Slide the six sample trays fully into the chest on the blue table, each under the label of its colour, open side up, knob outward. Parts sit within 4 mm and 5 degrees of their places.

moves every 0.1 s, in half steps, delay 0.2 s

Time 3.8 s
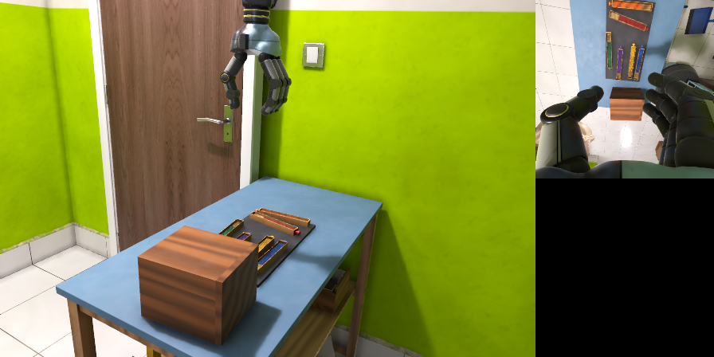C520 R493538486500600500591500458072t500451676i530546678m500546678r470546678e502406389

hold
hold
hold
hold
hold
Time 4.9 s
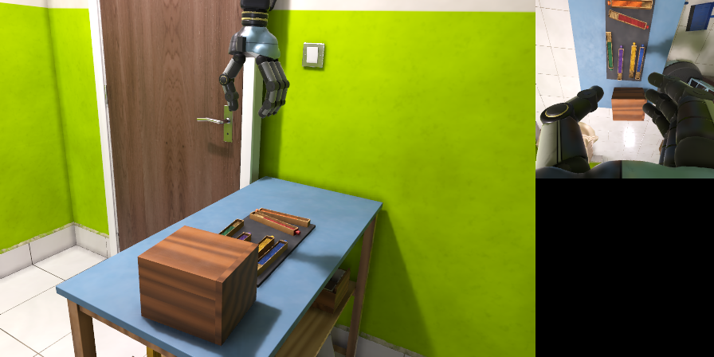C520 R493540486500600500590500457072t500451676i530546678m500546678r470546678e501409389

R500544500e500542500
R500550500e499544502
R500550500e499544502
R500544500e500542500
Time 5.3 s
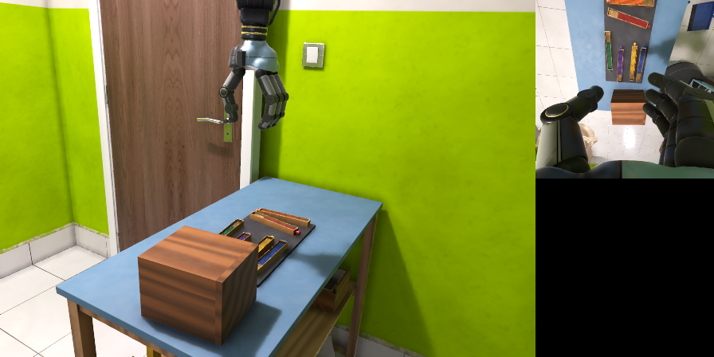C520 R493549486500600500590500457072t500451676i530546678m500546678r470546678e501418389

R500540500e501540498
R501540498e501540498
R501542498e501542498
R500546500e500546500
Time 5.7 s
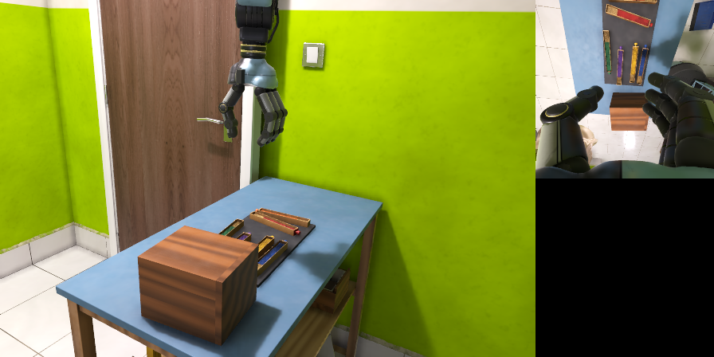C520 R493558486500600500590500457072t500451676i530546678m500546678r470546678e501426390

R500544500e500546500
R500544500e500544500
R500542500e500542500
R500542500e500542500
